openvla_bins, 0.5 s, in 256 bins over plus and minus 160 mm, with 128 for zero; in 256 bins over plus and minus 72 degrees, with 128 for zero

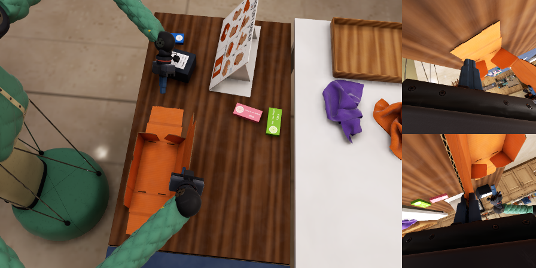R -55 133 1329, -6 -37 93, -97 -20 -14, 2. L -168 -190 1628, -8 93 35, 65 32 -69, 0. Base. Camera 1480, 0 -42 -91

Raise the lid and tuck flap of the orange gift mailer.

103 143 108 138 140 122 0 128 128 128 128 128 128 0 128 128 128
